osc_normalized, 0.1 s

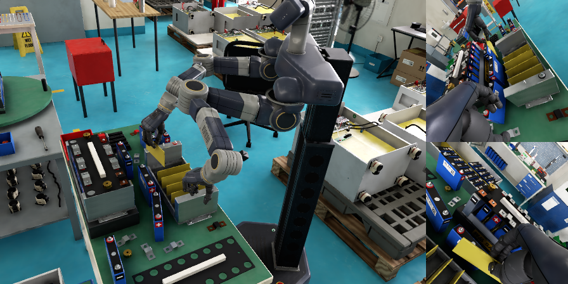R 534 128 212, 1 -1 -100, 75 66 0, 0, tips 15 39 124, 24 54 125, 6 53 124, -10 42 57, -22 41 52. L 333 409 218, 0 0 -100, -71 71 0, 40, tips 15 -19 124, 24 -74 126, 6 -74 125, -10 -40 66, -21 -39 59. Base. Camera 290 1222 962, 1 -83 -55, -100 -5 6

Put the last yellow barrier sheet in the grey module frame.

[-0.024, -0.044, -0.030, -0.005, -0.005, 0.212, 1.00, 0.000, 0.000, 0.000, 0.000, 0.000, 0.000, 0.000, 0.000, 0.000, 0.000, 0.000, 0.000, 0.000, 0.000, 0.000, 0.000, 0.000, 0.000, 0.000, 0.000, 0.000, 0.16, 0.000, 0.000, 0.000, 0.000, 0.000, 0.000, 0.000, 0.000, 0.000, 0.000, 0.000, 0.000, 0.000, 0.000, 0.000, 0.000, 0.000, 0.000]
